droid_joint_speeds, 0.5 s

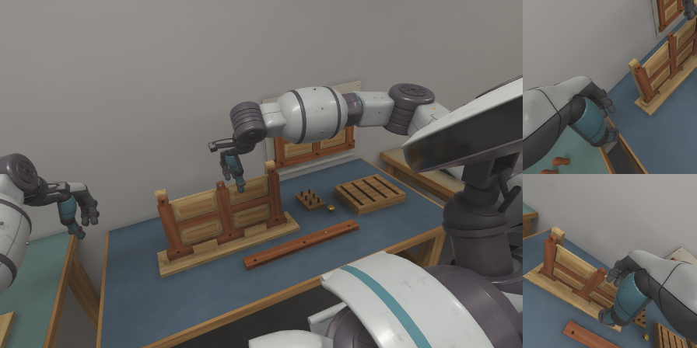R joints 129 12 -87 98 63 -89 83, 723 187 1133, 2 0 -100, 100 4 2, 65, tips 21 15 153, 34 101 155, 9 101 154. L joints 132 83 -91 89 99 -67 -12, 700 619 1135, 0 0 -100, -96 29 0, 34, tips 21 -31 153, 33 -85 155, 9 -85 155. Torso joints 429. Base. Camera -65 370 1610, 82 -28 -50, -37 -93 -9

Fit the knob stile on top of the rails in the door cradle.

[-0.23, 0.38, -0.19, 0.46, -0.30, 0.12, 0.21, 0.45, 0.000, 0.000, 0.000, 0.000, 0.000, 0.000, 0.000, 0.000, 0.000, -0.01, 0.00, 0.00, 0.00, 0.00, 0.01, 0.00, 0.72, 0.000, 0.000, 0.000, 0.000, 0.000, 0.000, 0.000, 0.000, 0.000, 0.003, 0.000, 0.000, 0.000]
